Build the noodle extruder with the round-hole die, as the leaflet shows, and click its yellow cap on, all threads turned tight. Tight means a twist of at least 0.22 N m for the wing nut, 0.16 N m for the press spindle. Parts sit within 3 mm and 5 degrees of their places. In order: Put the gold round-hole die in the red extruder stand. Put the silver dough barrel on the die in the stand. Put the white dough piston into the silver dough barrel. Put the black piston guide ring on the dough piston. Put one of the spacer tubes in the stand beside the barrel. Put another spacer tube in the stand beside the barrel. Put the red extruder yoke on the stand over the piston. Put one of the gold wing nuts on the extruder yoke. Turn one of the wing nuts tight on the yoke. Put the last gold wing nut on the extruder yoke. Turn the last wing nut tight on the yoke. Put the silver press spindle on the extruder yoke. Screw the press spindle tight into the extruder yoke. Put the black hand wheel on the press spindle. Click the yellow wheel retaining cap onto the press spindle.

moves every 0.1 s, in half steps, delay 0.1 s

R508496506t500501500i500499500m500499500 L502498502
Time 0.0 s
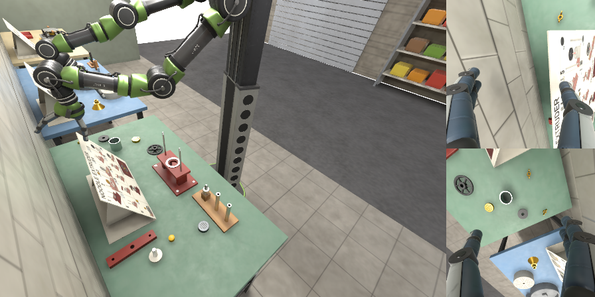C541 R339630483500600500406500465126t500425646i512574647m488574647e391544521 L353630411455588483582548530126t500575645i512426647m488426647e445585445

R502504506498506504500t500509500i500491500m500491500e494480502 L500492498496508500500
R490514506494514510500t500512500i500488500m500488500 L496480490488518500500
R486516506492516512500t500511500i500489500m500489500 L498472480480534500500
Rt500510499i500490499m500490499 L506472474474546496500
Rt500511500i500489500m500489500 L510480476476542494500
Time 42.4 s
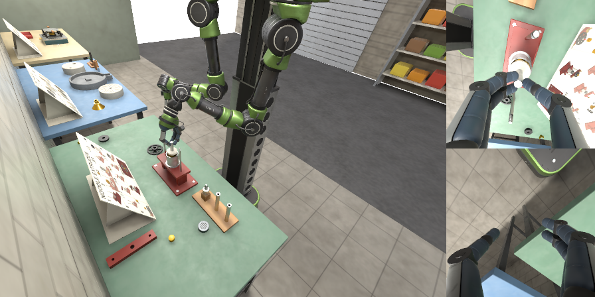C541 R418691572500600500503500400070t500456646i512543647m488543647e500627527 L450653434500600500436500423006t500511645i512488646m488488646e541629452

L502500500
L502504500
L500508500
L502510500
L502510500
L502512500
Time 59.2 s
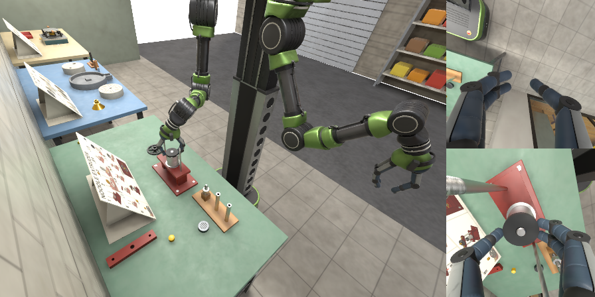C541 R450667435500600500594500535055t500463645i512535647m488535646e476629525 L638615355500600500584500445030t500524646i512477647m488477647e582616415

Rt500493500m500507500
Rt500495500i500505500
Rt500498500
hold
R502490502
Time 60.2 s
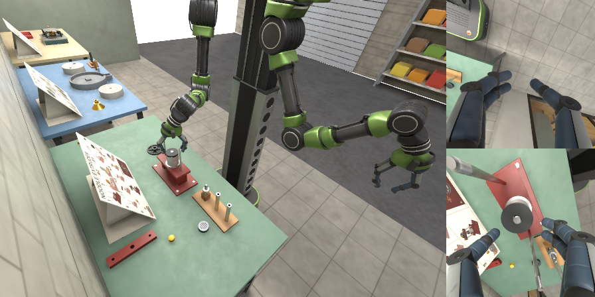C541 R455660430499600500593501536069t500456645i512542647m488542646e477629519 L638615355500600500584500445030t500524646i512477647m488477647e582616415

R590504424500492498500
R594514422500492498500
R594518422500492500500
R594520422498492500500
R594520422498492498500
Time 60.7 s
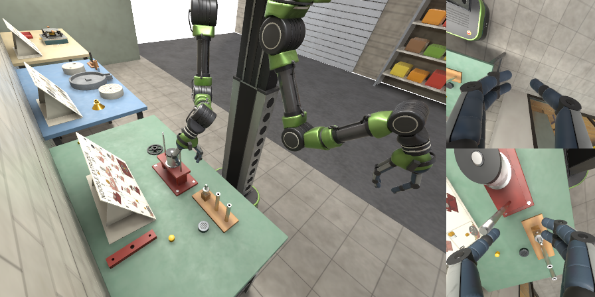C541 R475663412499600500591500542069t500456645i512542647m488542646e481625504 L638615355500600500584500445030t500524646i512477647m488477647e582616415

R594520422498492498500
R594518422500492498500
R594520422
R592518424498494500500
R588518430498492500500
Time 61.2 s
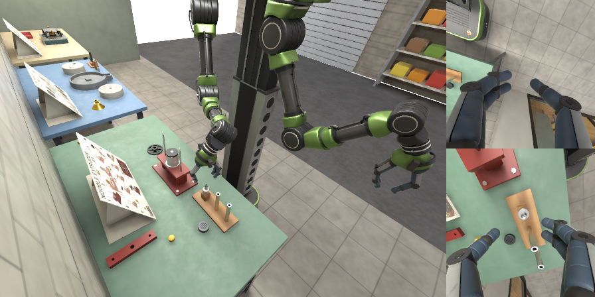C541 R496668394500600501588500547069t500456645i512542647m488542646e490615486 L638615355500600500584500445030t500524646i512477647m488477647e582617415

R578514438
R564512448498494498500
R546508462
R526504480
hold
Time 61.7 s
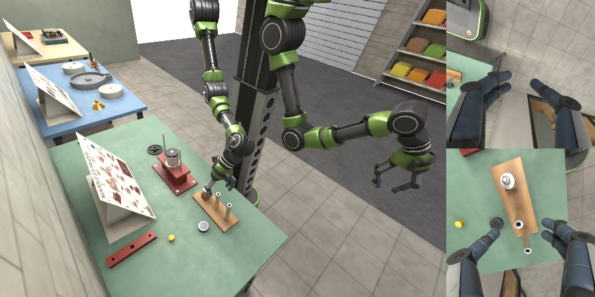C541 R509671383500600500586500550069t500456645i512542647m488542646e497605474 L638616355500600500584500445030t500524646i512477647m488477647e582617415

hold
hold
hold
B500502500
B502511500
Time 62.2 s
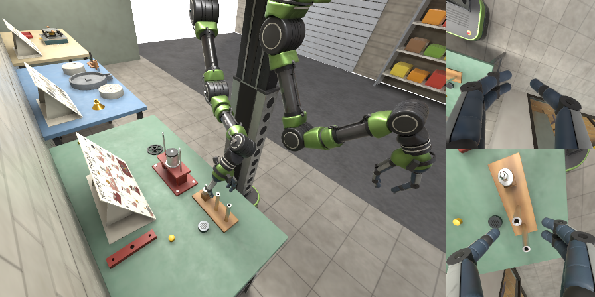C541 R510671383500600500586500550069t500456645i512542647m488542646e498605474 L638615355500600500584500445030t500524646i512477647m488477647e583617415

B504523500
B505532500
B504533500
B504526500
B502513500
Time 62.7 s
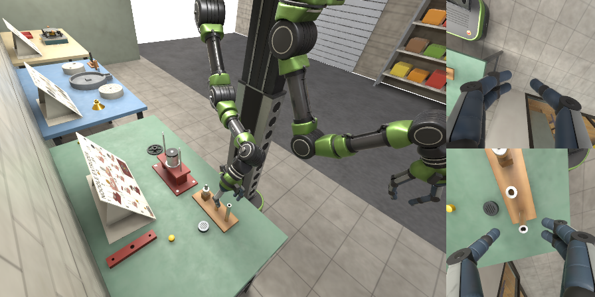C541 R519672369500600501586500550069t500456645i512542647m488542646e506604461 L648617341500600500584501445030t500524646i512477647m488477647e591616403

hold
hold
hold
hold
hold
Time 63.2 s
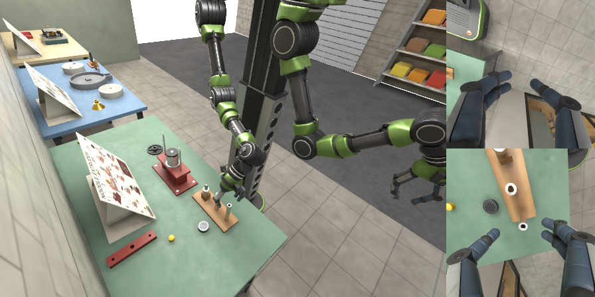C541 R517671371501600499587500550069t500456645i512542647m488542646e506605461 L646614344500600499584499445030t500524646i512477647m488477647e591617402

hold
hold
hold
hold
hold
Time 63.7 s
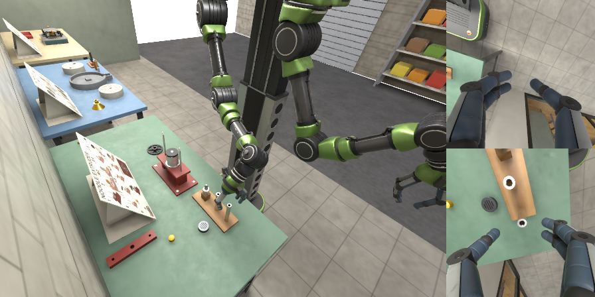C541 R518671370500600500586500550069t500456645i512542647m488542646e506605461 L647615342500600500584500445030t500524646i512477647m488477647e591617402

hold
hold
R502520502t500505500i500495500m500495500
R502542506 L500498504
R500560508t500505500i500495500m500495500
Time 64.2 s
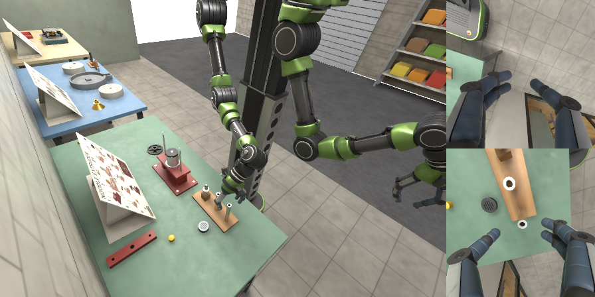C541 R518674370500600500586500550063t500459645i512540647m488539646e506604460 L647616342500600500584500445030t500524646i512477647m488477647e591617402

R500564506t500505500i500495500m500495500
R500556504t500505500i500495500m500495500
R500544502t500505500i500495500m500495500
R500524502t500505500i500495500m500495500
R500510504t500505500i500495500m500495500
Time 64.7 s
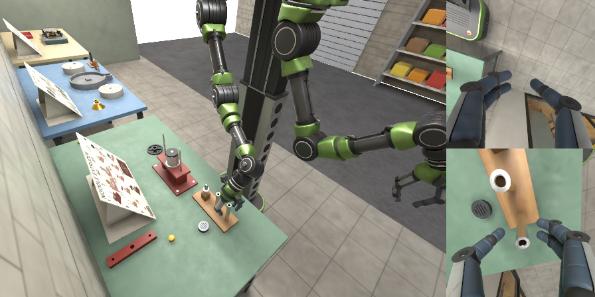C541 R518686370500600500586500550050t500466645i512533647m488533646e508600457 L647616342500600500584500445030t500524646i512477647m488477647e591617402

Rt500505500i500495500m500495500
Rt500505500i500495500m500495500
Rt500505500i500495500m500495500
Rt500504500i500495500m500495500
Rt500504500i500495500m500495500
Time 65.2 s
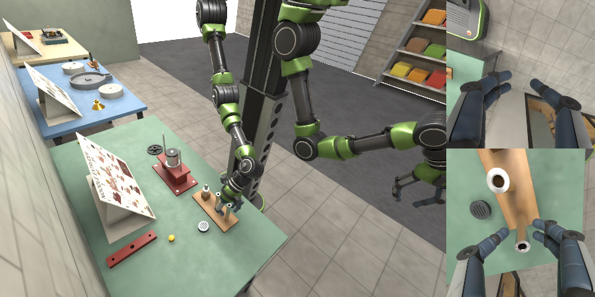C541 R518686370500600500586500550036t500473645i512526647m488526646e508601457 L647615342500600500584500445030t500524646i512477647m488477647e591617402

Rt500504500i500495500m500495500
Rt500504500i500495500m500495500
Rt500504500i500495500m500495500
Rt500504500i500495500m500495500
Rt500504500i500495500m500495500
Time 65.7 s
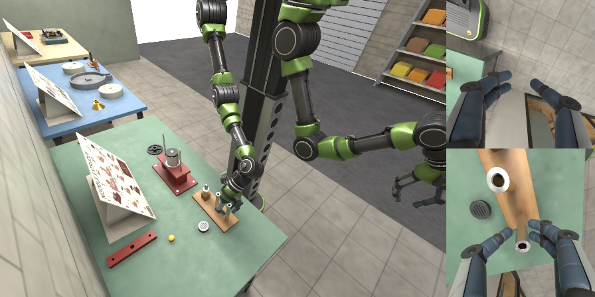C541 R518686370500600500586500550023t500479645i512519647m488519647e508601457 L647615342500600500584500445030t500524646i512477647m488477647e591617402

Rt500504500i500495500m500495500
Rt500504500i500495500m500495500
Rt500504500i500495500m500495500
Rt500504500i500495500m500495500
Rt500504500i500494500m500495500
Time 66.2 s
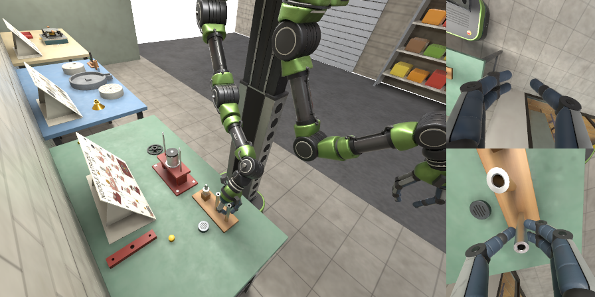C541 R518686370500600500586500550011t500484645i512513647m488512647e508601457 L647615342500600500584500445030t500524646i512477647m488477647e591617402

Rt500499500i500499500m500495500
Ri500500499m500498500
Rt500504499i500496498m500498499
Rt500508497i500495498m500498498
Rt500507498i500496499m500499499
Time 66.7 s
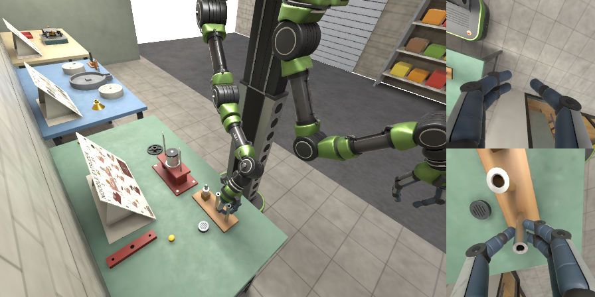C541 R518686370500600500586500550008t500485645i512511647m488510647e508601457 L647615342500600500584500445030t500524646i512477647m488477647e591617402

Rt500505498i500496499m500498499
R500496504500500502500t500504499m500497499
hold
hold
R498498504
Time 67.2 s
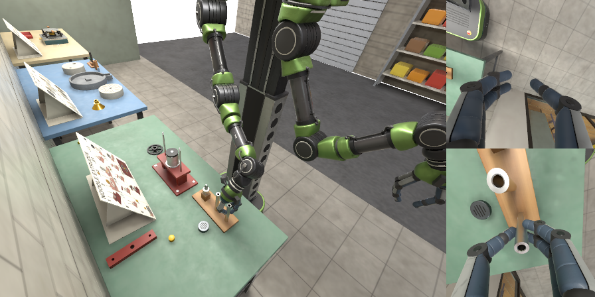C541 R518686370500600500586500550008t500486645i512511647m488510646e508600456 L647615342500600500584500445030t500524646i512477647m488477647e591617402

hold
hold
R500474504
R500446504
R500416506
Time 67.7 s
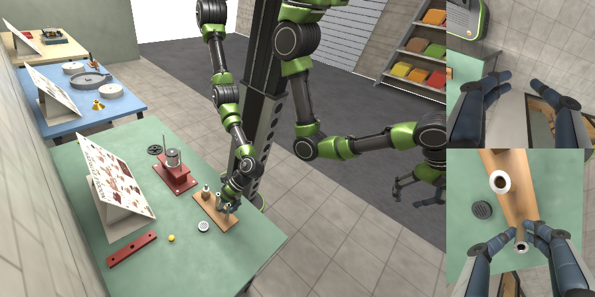C541 R518683370500600500586500550008t500486645i512511647m488510646e507602458 L647615342500600500584500445030t500524646i512477647m488477647e591617402

R496396510
R488384522t500505498i500495498m500496498
R478382536t500506498i500494498
R464392558
R452404574
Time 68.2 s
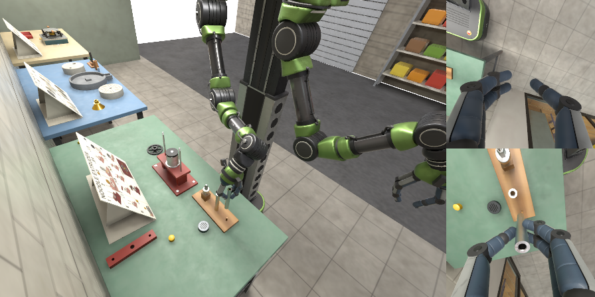C541 R515659375500600499586501550007t500486645i512511647m488510646e504611467 L647615342500600500584500445030t500524646i512477647m488477647e591617402

R442424590
R436438598
R432450604502500500500
R428454606
R424456604
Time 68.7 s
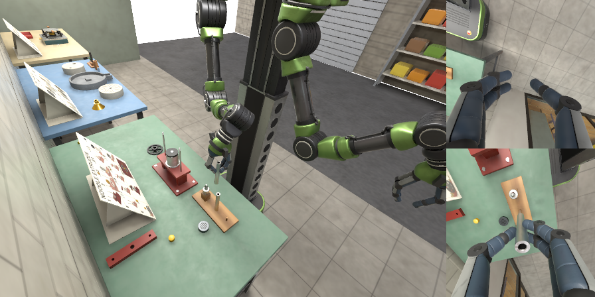C541 R501645396500600499586500550007t500486645i512511647m488510646e496621483 L647615342500600500584500445030t500524646i512477647m488477647e591617402

R422458602
R418458598
R416458596
R412458590
R408458588
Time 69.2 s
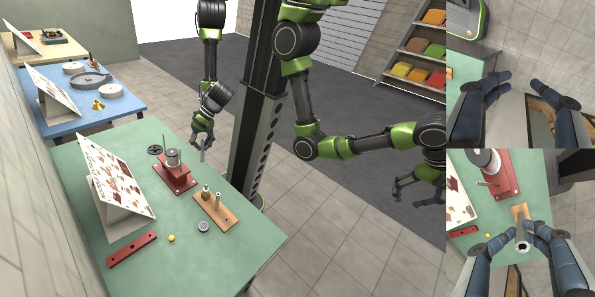C541 R483635417500600499586500550007t500486645i512511647m488510646e489627498 L647615342500600500584500445030t500524646i512477647m488477647e591617402

R402458582
R400458580
R396458574
R396458572
R394460570
